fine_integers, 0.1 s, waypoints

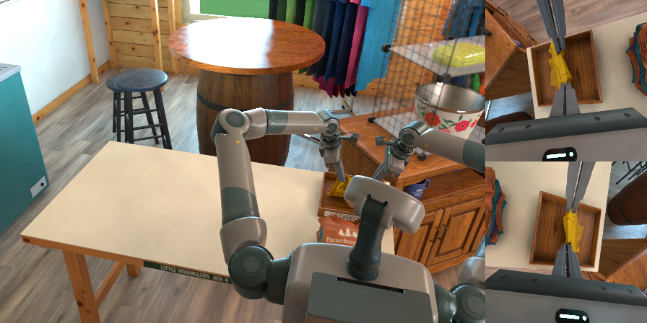R 702 -66 125, 22 32 -92, 97 0 23, 3. L 702 44 125, 22 -32 -92, -97 0 -23, 3. Base. Camera -654 110 1045, 82 18 -55, 23 -97 2
70237,-6581,12513,-20913,-21735,-5954,316,70185,4443,12495,20956,-21714,5930,276,0,0,0

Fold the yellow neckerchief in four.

70586,-6581,21567,-20624,-20942,-4251,607,70460,4417,21619,20697,-20969,4178,0,0,-44,-2
